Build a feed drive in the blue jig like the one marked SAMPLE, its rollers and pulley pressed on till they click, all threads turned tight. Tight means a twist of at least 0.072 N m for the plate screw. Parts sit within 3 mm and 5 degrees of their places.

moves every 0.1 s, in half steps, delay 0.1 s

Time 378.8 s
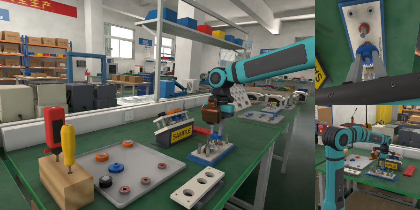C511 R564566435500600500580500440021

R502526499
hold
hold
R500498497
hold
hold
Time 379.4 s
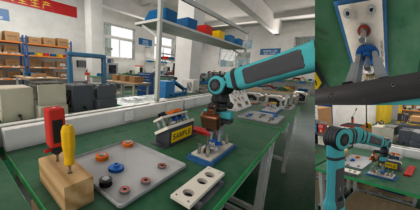C511 R564571436500600500580500439021

R500498497500500500510
hold
hold
hold
R502484499
R502462499
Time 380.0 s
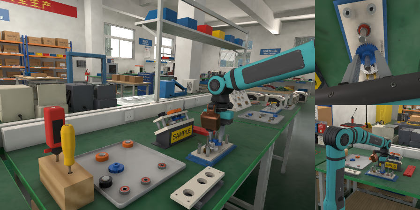C511 R564569436500600500580499440031

R500434497
R496414495
R480416487501500502505
R457440477
R428470464500502500500
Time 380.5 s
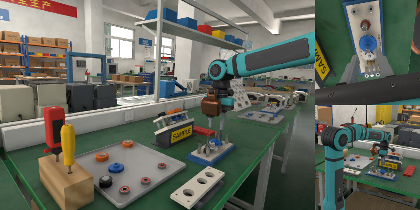C511 R561554434500600500580500439036

R404488453
R391500447500502500500
R388506443500502500500
R387514443498504501500
R387520444
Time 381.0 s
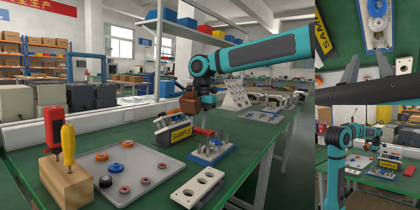C511 R534555421501600500578499437036

R388524446500504503500
R389526445
R389526446
R389528447498502501500
R387528445498504501500
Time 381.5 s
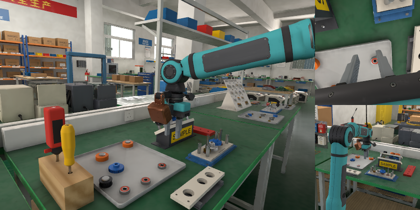C511 R508561409500600500577500436036

R389528444
R388526445501504502500
R389526447
R389526448
R391526449498502501500
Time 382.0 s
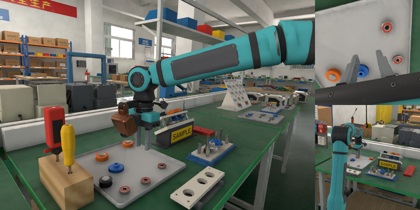C511 R481568397501600501575500434036

R407524454
R433518466498502501500
R460508479
hold
hold
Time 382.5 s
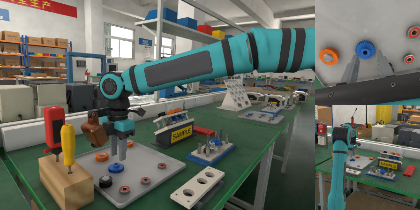C511 R469571391500600500574500433036

hold
hold
R500498500
R499506501
R497520505
R497532505
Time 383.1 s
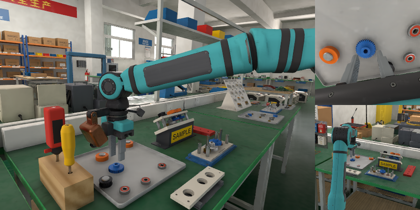C511 R469573391500600500574500433036

R498534504
R500528500
R501518499
R501508499
hold
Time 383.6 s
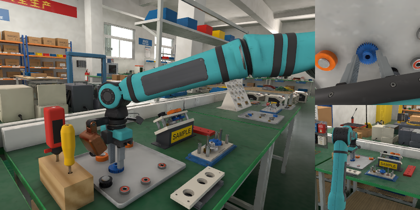C511 R468579392500600500574500433036

hold
R503498500500502500464
hold
hold
hold
